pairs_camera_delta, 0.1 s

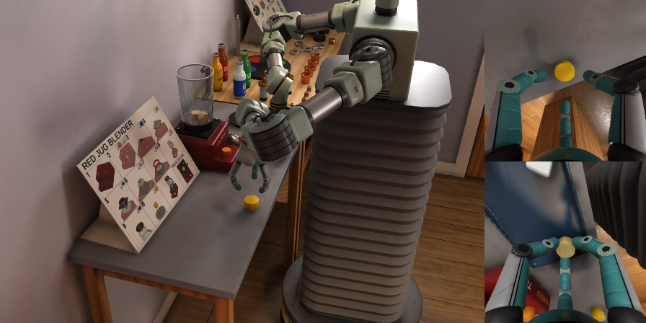R 121 -52 1969, 0 83 56, 37 52 -77, 25, tips 0 -19 146, 18 10 147, -19 10 146. L 28 66 1681, 0 83 56, 23 -54 81, 64, tips 0 40 146, 35 -20 147, -34 -20 146. Base. Camera 1084, 0 -83 -56

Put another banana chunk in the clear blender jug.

R: position x=-1 y=-26 z=-17 grip=-15 thumb thumb_x=+0 thumb_y=+9 thumb_z=-4 index index_x=-12 index_y=-7 index_z=-6 middle middle_x=+11 middle_y=-7 middle_z=-6 | L: position x=+0 y=+0 z=+0 grip=-1 thumb thumb_x=+0 thumb_y=-1 thumb_z=+0 index index_x=-1 index_y=+0 index_z=-1 middle middle_x=+0 middle_y=+0 middle_z=+0 | base forward=+0 left=+0 turn_left=+0.0
